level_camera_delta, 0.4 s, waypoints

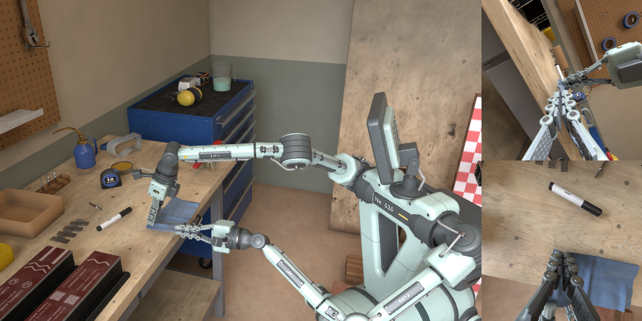R -269 733 1084, -32 94 10, 29 -1 96, 2. L -179 750 1051, -95 4 30, 2 -98 21, 2. Camera 926, 0 44 90, 100 0 0

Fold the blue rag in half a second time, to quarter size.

R500493501500500500503 L500494501492500501498
